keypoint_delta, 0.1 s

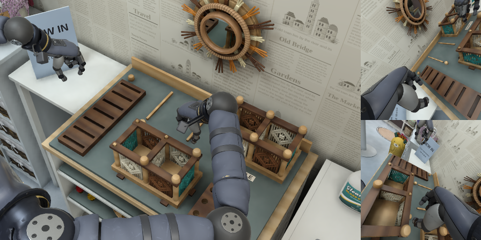R 34 961 769, 0 100 -1, -58 1 82, 21, tips 15 21 125, 15 72 126, 6 43 74, -10 40 66, -21 39 60. L -312 914 956, 0 100 0, -85 0 -53, 21, tips 15 -22 125, 15 -72 126, 6 -43 74, -10 -40 66, -21 -39 60. Base. Camera 1931, 1 76 65, 100 -1 0

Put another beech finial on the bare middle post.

R511546523503500503500499501t500500501i500500500m500500500r500500500l500500500 L500500500504500501496500497t500500500i500500500m500500500r500500500l500500500 B500500500
